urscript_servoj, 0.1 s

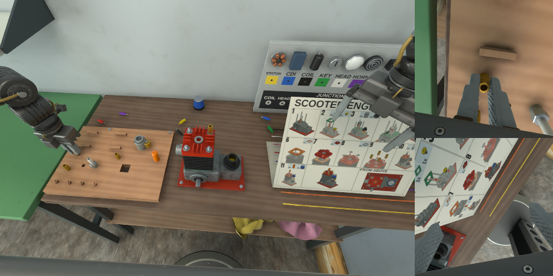R joints 140 46 -131 125 -70 26 -150, 428 -341 266, 0 0 -100, -76 -65 0, 110. L joints 96 59 -120 89 -65 3 -67, 491 504 27, 0 0 -100, -11 -99 0, 12. Torso joints 741. Base. Camera 125 4 606, 61 3 -79, 5 -100 0
servoj([2.4414, 0.7977, -2.2925, 2.1734, -1.2165, 0.4466, -2.6134]) # right
rq_move(0) # right
servoj([1.6720, 1.0369, -2.0943, 1.5506, -1.1311, 0.0611, -1.1702]) # left
rq_move(227) # left
set_torso([0.741])
set_base([0.000, 0.000, 0.0000])

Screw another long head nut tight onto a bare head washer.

servoj([2.4420, 0.7988, -2.2927, 2.1745, -1.2167, 0.4461, -2.6133]) # right
servoj([1.6895, 1.0438, -2.0842, 1.5707, -1.1556, 0.0603, -1.1250]) # left
rq_move(254) # left
